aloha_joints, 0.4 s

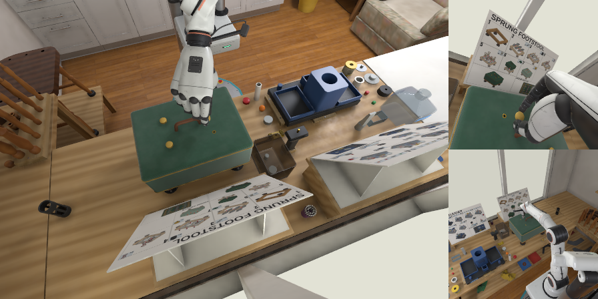R joints 11 16 93 -32 36 23, 742 -155 290, 9 -6 -99, 88 -46 11, 8, tips 21 46 176, 22 86 178, 9 64 92, -15 60 82, -31 59 74. Torso joints 515. Base. Camera 1123 -218 798, -44 13 -89, 33 94 -2
[0.185, 0.288, 1.618, -0.567, 0.626, 0.406, 0.06, 0.021, 0.046, 0.176, 0.022, 0.086, 0.178, 0.009, 0.064, 0.092, -0.015, 0.060, 0.082, -0.031, 0.059, 0.074, 0.515, 0.000, 0.000, 0.000]

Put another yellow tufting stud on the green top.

[0.138, 0.357, 1.605, -0.708, 0.604, 0.617, 0.00, 0.022, 0.051, 0.175, 0.023, 0.082, 0.176, 0.009, 0.064, 0.092, -0.015, 0.059, 0.082, -0.030, 0.059, 0.074, 0.515, 0.000, 0.000, 0.000]
